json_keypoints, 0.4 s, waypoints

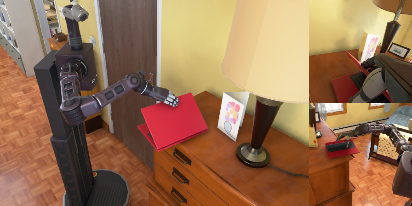R 543 -231 1330, 33 43 -84, 93 -28 22, 81, tips 13 -10 103, 17 90 104, 3 91 105, -11 90 102, -24 88 86. Camera 594 -1233 1998, -9 82 -56, 99 11 0
{"arm": {"points": [503.6, -282.4, 1431.5, 495.6, -216.7, 1319.5, 589.6, -245.3, 1341.2], "thumb": [12.7, -10.5, 103.2], "index": [17.4, 90.0, 103.9], "middle": [3.3, 91.1, 104.8], "ring": [-10.5, 90.0, 102.1], "little": [-23.6, 87.9, 85.7]}}

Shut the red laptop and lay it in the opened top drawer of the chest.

{"arm": {"points": [488.2, -257.3, 1382.1, 487.4, -176.2, 1280.4, 575.9, -222.5, 1292.4], "thumb": [12.6, -10.6, 103.6], "index": [17.7, 88.0, 104.8], "middle": [3.7, 88.4, 105.2], "ring": [-10.6, 89.9, 102.2]}}
